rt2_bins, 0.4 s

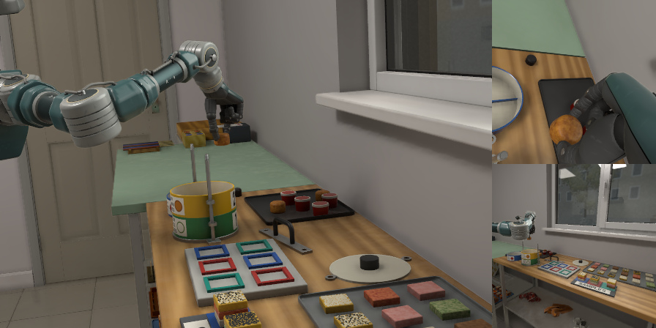R 407 -462 1061, 0 3 -100, 98 20 1, 18, tips 15 23 124, 15 70 126, 6 43 68, -10 41 61, -21 40 55. Base. Camera -712 -1540 1272, 73 66 -18, 66 -75 -7

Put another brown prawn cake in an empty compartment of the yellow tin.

0 59 134 145 127 128 126 246 128 128 128 128 128 128 128 128 128 128 128 128 128 128 128 128 128 128
